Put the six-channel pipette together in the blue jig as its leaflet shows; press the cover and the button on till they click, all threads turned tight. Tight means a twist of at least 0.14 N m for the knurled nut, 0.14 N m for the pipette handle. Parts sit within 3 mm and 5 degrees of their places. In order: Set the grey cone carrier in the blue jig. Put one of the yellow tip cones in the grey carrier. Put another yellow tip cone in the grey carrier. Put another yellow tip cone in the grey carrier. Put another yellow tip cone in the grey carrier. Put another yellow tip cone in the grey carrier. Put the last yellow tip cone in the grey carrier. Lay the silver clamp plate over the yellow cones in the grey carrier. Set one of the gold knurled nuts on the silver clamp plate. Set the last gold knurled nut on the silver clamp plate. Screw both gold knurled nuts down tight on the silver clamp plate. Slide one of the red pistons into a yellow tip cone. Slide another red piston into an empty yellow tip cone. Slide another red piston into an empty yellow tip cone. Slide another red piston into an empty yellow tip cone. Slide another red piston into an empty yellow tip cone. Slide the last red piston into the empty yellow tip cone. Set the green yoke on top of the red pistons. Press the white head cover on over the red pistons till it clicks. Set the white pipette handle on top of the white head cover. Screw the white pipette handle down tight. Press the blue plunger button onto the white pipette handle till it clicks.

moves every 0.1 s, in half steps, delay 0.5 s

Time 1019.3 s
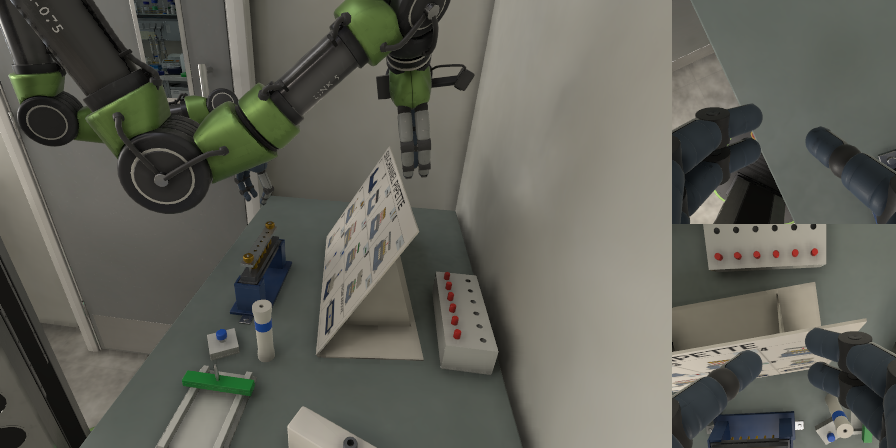C529 R534548390517599496491497400026t500478646i512521647m488522647e449540362 L452604477502599516581508442026t500522645i512479647m488479647e353548450

hold
hold
hold
hold
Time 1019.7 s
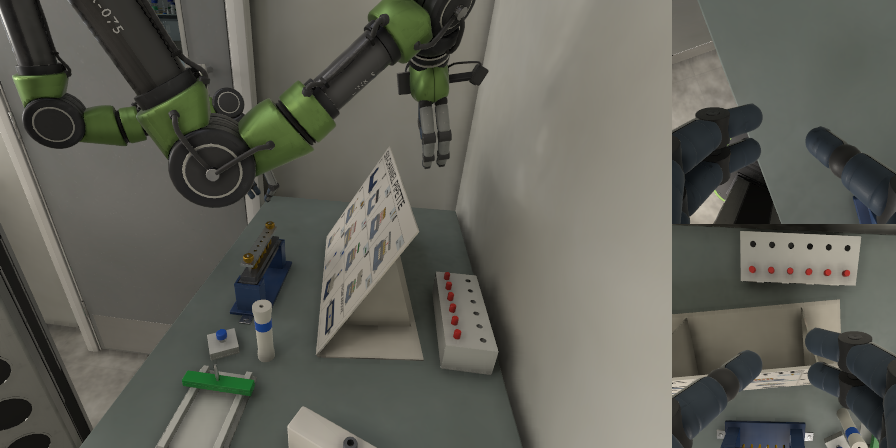C529 R541548400517599497498497400026t500478646i512521647m488522647e461540366 L453604481501599516585508448026t500522645i512479647m488479647e357548446

R511516493500498500500t500501500i500499500
R518532485499496502500t500509497i500493498m500494498 L496498499
R533562473499492504500t500504500i500496500m500497500
R545584463500490506500t500507498i500494499m500495499
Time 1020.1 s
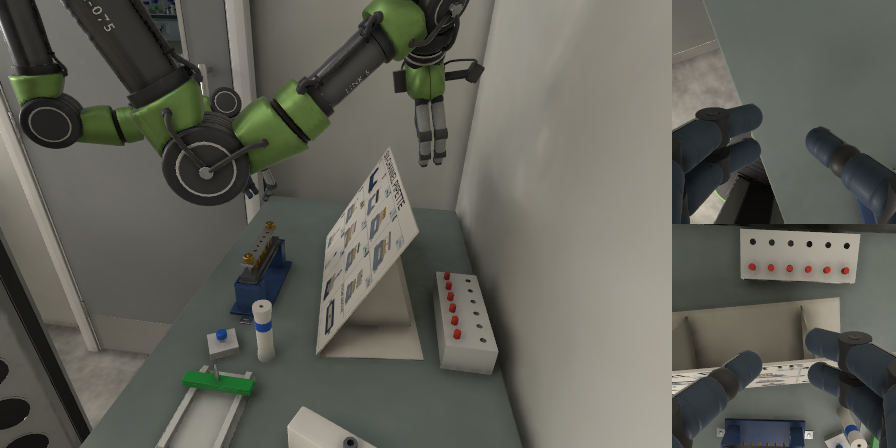C529 R540548399517598497497497400026t500478646i512521647m488522647e461540366 L452604481501599516585508448026t500522645i512479647m488479647e357548446

R556604454499486508500t500515494i500488496m500488496
R559616447499482510500t500502500i500498500m500499500
R552622442498480512500t500495502i500503501
R542624436498480512500t500490504m500505503
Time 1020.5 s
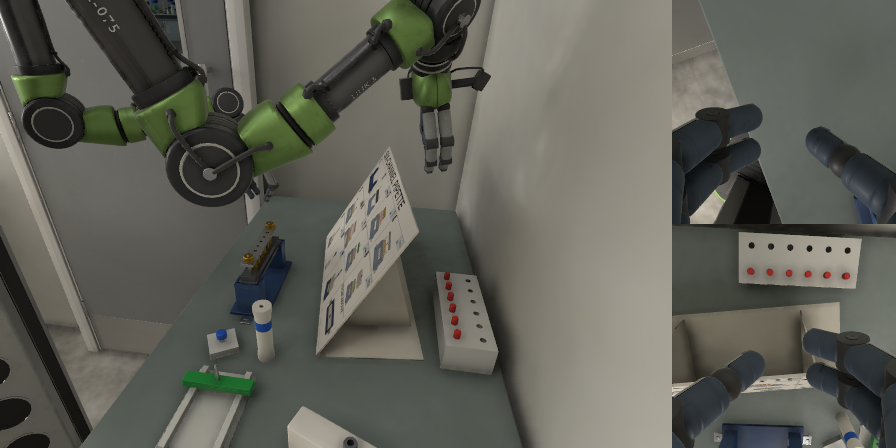C529 R543551398516599497499497400019t500482645i512518646m488519646e461540366 L453604481501599516585508448026t500522645i512479647m488479647e358548446

R525620430498480512500
R508618424499482510500
R491612423497482508500
R482604426497484508500
